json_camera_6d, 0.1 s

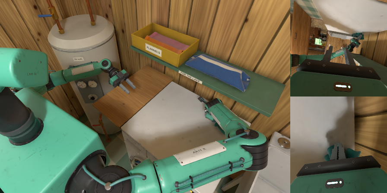R 428 109 1032, 36 27 89, 54 -84 4, 3. L -84 -42 973, 71 69 -14, 65 -58 48, 40. Base. Camera 899, -3 -66 -75
{"right": {"position": [0.428, 0.109, 1.032], "rotation": [-0.758, -0.471, 0.451, 0.543, -0.839, 0.037], "gripper": 0.003}, "left": {"position": [-0.084, -0.042, 0.973], "rotation": [-0.252, 0.435, 0.864, 0.654, -0.582, 0.484], "gripper": 0.040}, "base": [0.000, 0.000, 0.000]}

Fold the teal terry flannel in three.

{"right": {"position": [0.425, 0.109, 1.028], "rotation": [-0.758, -0.471, 0.451, 0.543, -0.839, 0.037], "gripper": 0.000}, "left": {"position": [-0.084, -0.042, 0.973], "rotation": [-0.252, 0.436, 0.864, 0.654, -0.582, 0.484], "gripper": 0.040}, "base": [0.000, 0.000, 0.000]}
